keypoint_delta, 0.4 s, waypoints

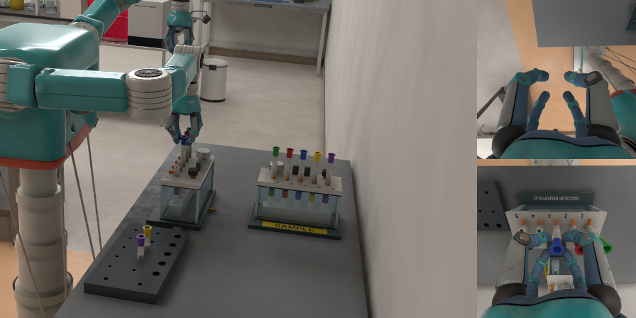R -103 531 1520, 0 100 1, 80 0 61, 29, tips 0 -21 123, 21 0 123, 0 21 123, -22 0 123. L -167 386 1988, -1 100 0, 59 0 -81, 36, tips 0 25 123, 25 0 123, 0 -25 123, -25 0 123. Base. Camera 1555, 3 36 93, 100 -8 0

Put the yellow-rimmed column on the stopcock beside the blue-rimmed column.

R495456471497500498504500504i500500500m500500500r499500500 L500500500497500504503500497t500500500i500500500m500500500r500500500 B500500500
